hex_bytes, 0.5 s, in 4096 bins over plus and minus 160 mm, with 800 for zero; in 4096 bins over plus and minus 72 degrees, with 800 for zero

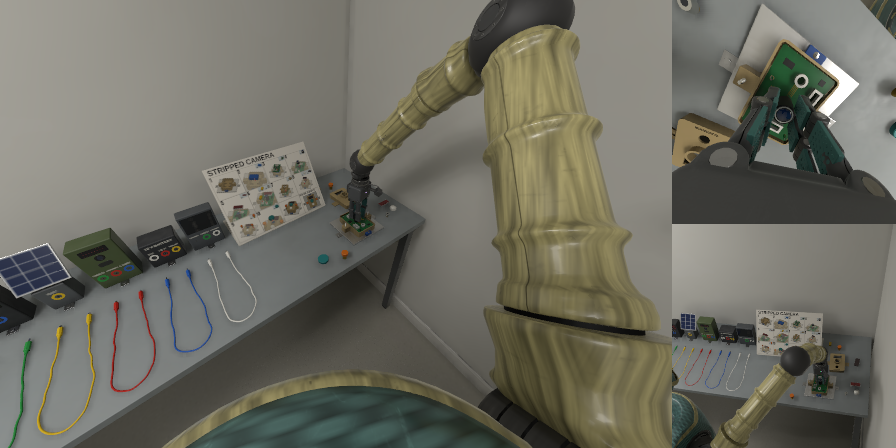R 88 586 713, -1 100 0, -60 0 -80, 23. Base. Head -14 42. Camera 653, 0 67 74, 100 0 0

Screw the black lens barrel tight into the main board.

80080080080880182EA9A800800800800800
